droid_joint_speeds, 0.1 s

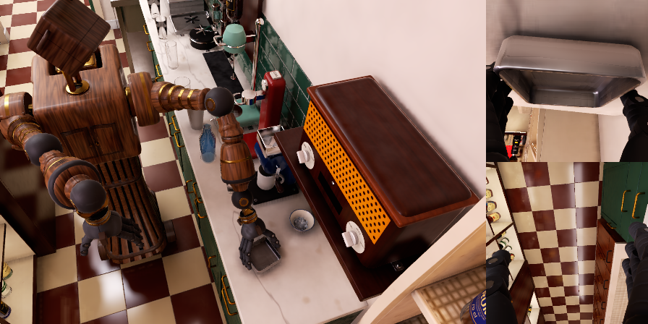R joints 109 -23 8 8 -115 -65, 665 37 353, 0 0 -100, 0 100 0, 126, tips 0 -75 145, 23 74 147, 0 74 147, -23 74 147. L joints -54 144 91 46 -10 20, 682 501 31, 59 16 -79, -26 97 0, 123, tips 0 71 145, 23 -69 147, 0 -69 147, -23 -72 146. Torso joints 720. Camera 1214 190 1297, -59 23 -77, 32 95 4

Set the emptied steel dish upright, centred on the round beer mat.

[-0.02, 0.00, 0.04, -0.01, -0.02, 0.00, 0.00, 0.000, 0.000, 0.000, 0.000, 0.000, 0.000, 0.000, 0.000, 0.000, 0.000, 0.000, 0.000, 0.00, 0.00, 0.00, 0.00, 0.00, 0.01, 0.03, 0.000, 0.000, 0.000, 0.000, 0.000, 0.000, 0.000, 0.000, 0.000, 0.000, 0.017, 0.002, 0.000]
